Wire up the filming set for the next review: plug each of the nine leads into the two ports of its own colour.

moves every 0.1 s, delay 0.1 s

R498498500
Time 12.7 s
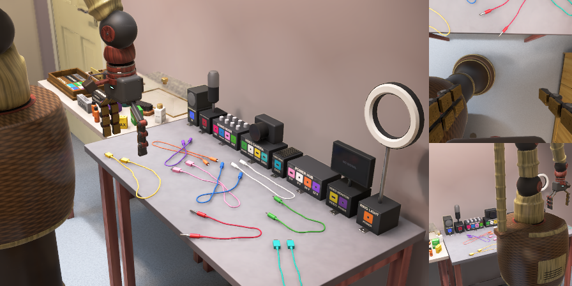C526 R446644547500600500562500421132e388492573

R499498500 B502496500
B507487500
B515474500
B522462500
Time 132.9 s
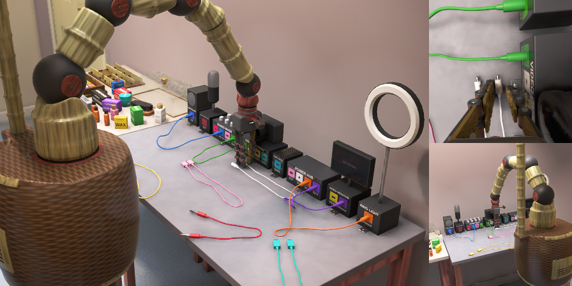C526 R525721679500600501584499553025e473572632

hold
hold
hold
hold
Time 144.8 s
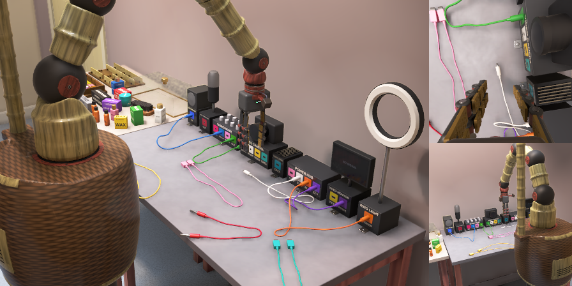C526 R527698660500600499585500553050e469551618

R496516503501493500500
R499507499
hold
hold
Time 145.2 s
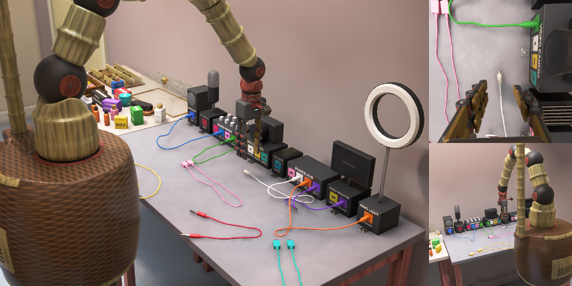C526 R526703661500600500581500558050e470554619

hold
hold
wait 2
R500499498
R501499498
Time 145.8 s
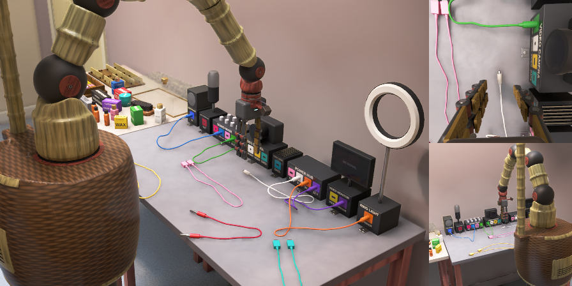C526 R526703661500600500582500558050e470554619

hold
hold
hold
R499507497500500500476
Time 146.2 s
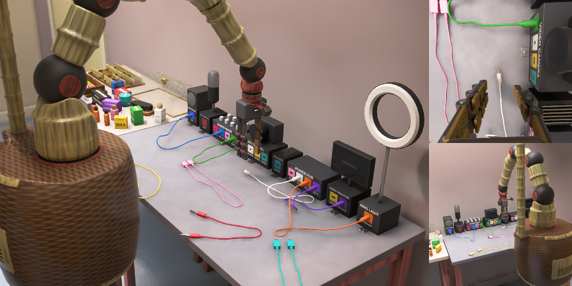C526 R527703661500600500582500558050e470554619

R499517496500501501500
R500532495500502501500
R501539496
R500537497
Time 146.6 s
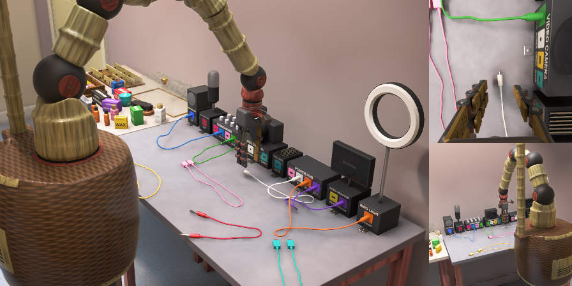C526 R527714660499600500583501556044e474562621

R499525498
R500512499
R499506498
hold
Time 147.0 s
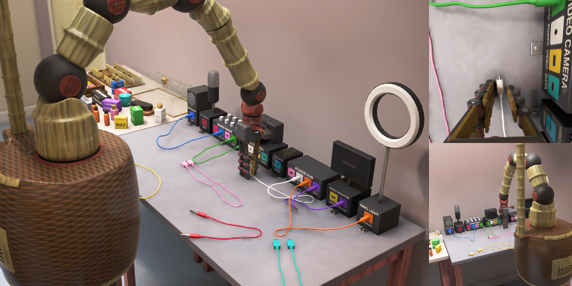C526 R527721660499600500583500556026e476567623

hold
R499501499500500500474
hold
hold
hold
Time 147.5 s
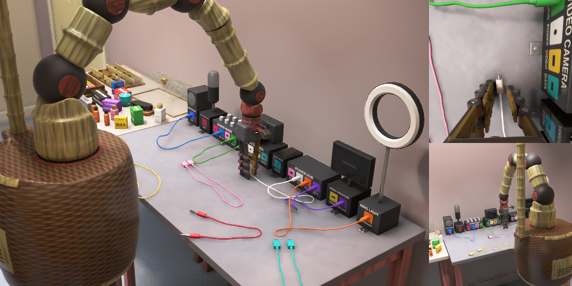C526 R527721660500600500583500556026e476567623

hold
hold
hold
hold
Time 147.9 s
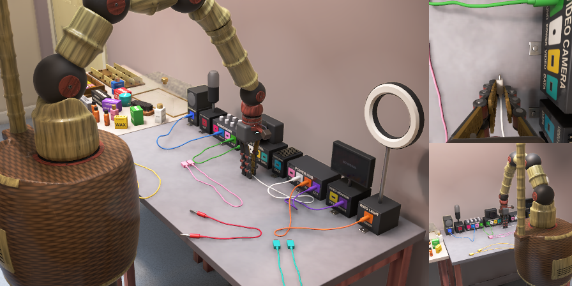C526 R527722660500600501583500556012e476567623

hold
hold
R498500498
hold
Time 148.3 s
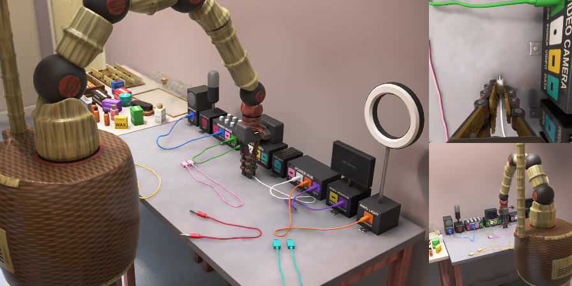C526 R527722660500600500583500556011e476567623

hold
R498494498
R497486498500501501500
R493472498500505500500
R486463496500510500500
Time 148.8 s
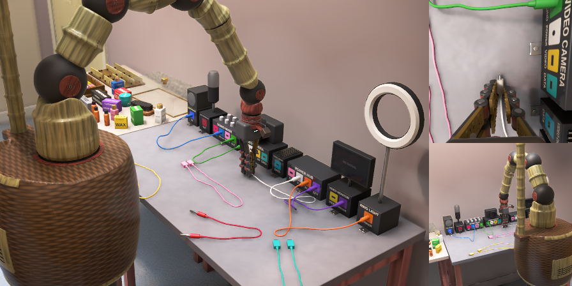C526 R526717660499600500584500554011e475563622

R472462493500520500500
R460470491500530501500
R456482495500540501500
R462491503499545501500
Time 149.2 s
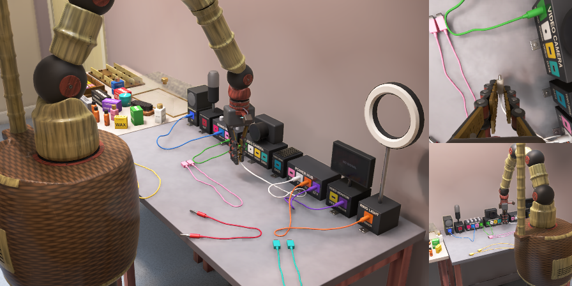C526 R513705657500600501598499519011e464550618

R475498513499547501500
R489499523500547500500
R505499533500547500500
R517499540500546500500
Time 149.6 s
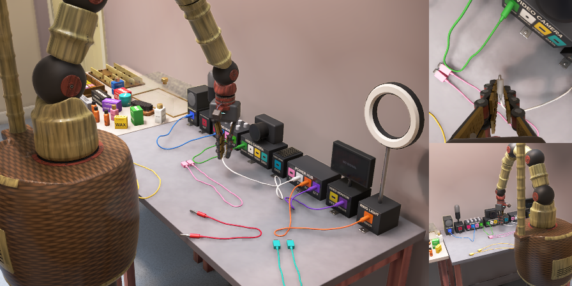C526 R507705665500600500590500456011e461550623

R526503542501541500500
R529507540501533500500
R523513528501521500500
R516516517501511499500
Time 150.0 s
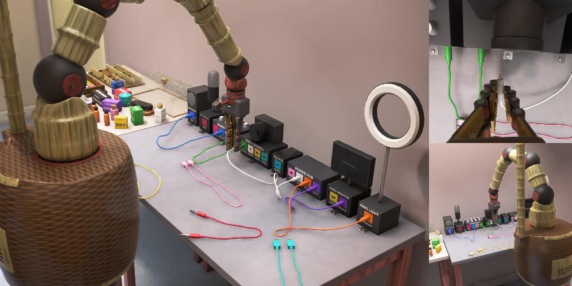C526 R517708682499600500560500420011e466561632

R508514506501505499500
R504508502
hold
R500500499
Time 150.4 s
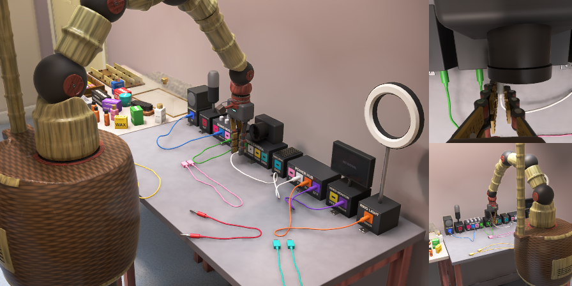C526 R519713684500600500557500418011e468565634

hold
hold
R503499500500499500500
R506499502500498500500
R508499503
